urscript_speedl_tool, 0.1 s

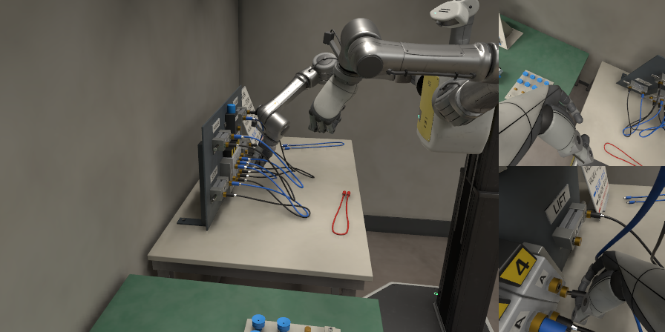R 1 682 1675, -55 79 -28, 15 42 89, 1, tips 18 38 122, 21 62 124, 7 49 67, -11 46 60. L 193 296 1035, 25 66 70, 67 -64 37, 12, tips 16 -31 122, 18 -71 124, 7 -47 80, -11 -43 71. Base. Camera 759, 0 37 93, 100 0 0

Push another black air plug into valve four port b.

speedl(in_tool([0.004, 0.000, 0.003, 0.00, 0.00, 0.00]), a=5) # right
rq_move(255) # right
set_thumb([0.005, 0.030, -0.014]) # right
set_index([0.003, -0.026, -0.020]) # right
set_middle([0.000, 0.000, 0.000]) # right
set_ring([0.000, 0.000, 0.000]) # right
speedl(in_tool([0.000, 0.000, 0.000, 0.00, 0.00, 0.00]), a=5) # left
rq_move(226) # left
set_thumb([0.000, 0.000, 0.000]) # left
set_index([0.000, 0.000, 0.000]) # left
set_middle([0.000, 0.000, 0.000]) # left
set_ring([0.000, 0.000, 0.000]) # left
set_base([0.000, 0.000, 0.00])
